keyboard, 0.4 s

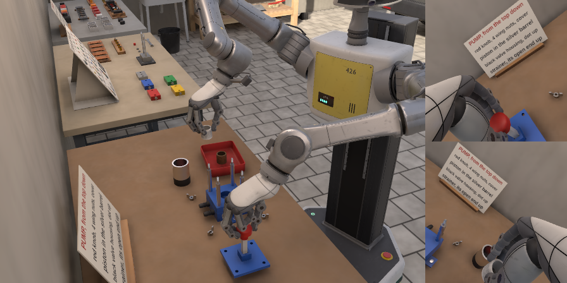R -47 604 1109, 0 100 0, -94 0 -35, 21, tips 15 29 134, 25 61 135, 6 72 135, -11 62 132. L 40 663 732, 0 100 -1, 94 0 34, 28, tips 15 -27 134, 25 -72 135, 7 -71 135, -11 -47 60. Camera 785, -2 51 86, 100 5 0

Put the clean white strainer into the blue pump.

R> d29 r13 s90 x15 index 0 1 0 L> d1 x15
